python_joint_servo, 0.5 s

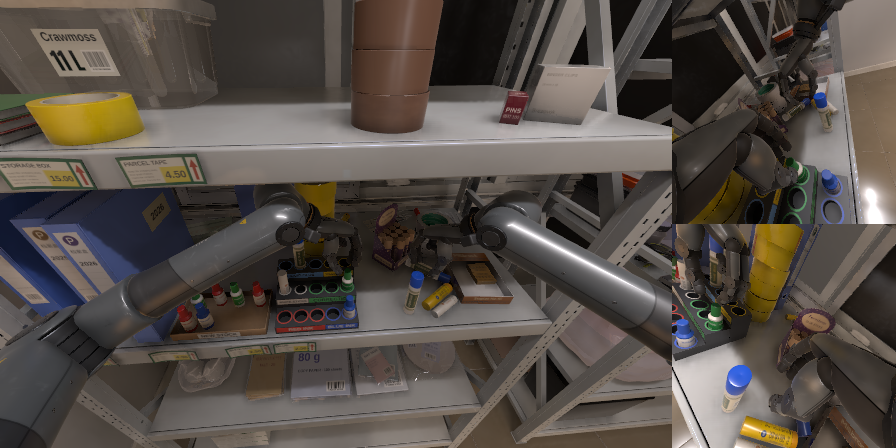R joints 39 67 -34 114 78 -62 18, 586 -185 1103, -10 15 -98, 85 53 0, 35, tips 17 22 123, 26 73 125, 6 72 125, -13 40 66. L joints 49 46 -39 115 69 -69 22, 549 5 1132, -12 -17 -98, -67 74 -5, 25, tips 17 -26 124, 25 -68 125, 6 -68 125, -13 -40 66. Torso joints 763. Base. Camera 139 3 1534, 81 4 -58, 5 -100 0
right.servo_j([0.677, 1.174, -0.590, 1.981, 1.353, -1.074, 0.314])
right.gripper.move(0.035)
right.move_thumb(0.017, 0.022, 0.123)
right.move_index(0.026, 0.073, 0.125)
right.move_middle(0.006, 0.072, 0.125)
right.move_ring(-0.013, 0.040, 0.066)
left.servo_j([0.847, 0.796, -0.689, 2.014, 1.203, -1.212, 0.382])
left.gripper.move(0.025)
left.move_thumb(0.017, -0.026, 0.124)
left.move_index(0.025, -0.068, 0.125)
left.move_middle(0.006, -0.068, 0.125)
left.move_ring(-0.013, -0.040, 0.066)
torso.move(0.763)
base.move(0.000, 0.000, 0.000)

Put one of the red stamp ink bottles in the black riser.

right.servo_j([0.676, 1.173, -0.590, 1.978, 1.355, -1.073, 0.311])
right.move_ring(-0.013, 0.041, 0.066)
left.servo_j([0.418, 1.087, -0.346, 2.349, 1.193, -1.062, 0.566])
left.gripper.move(0.031)
left.move_thumb(0.017, -0.023, 0.124)
left.move_index(0.025, -0.070, 0.125)
left.move_middle(0.006, -0.070, 0.125)
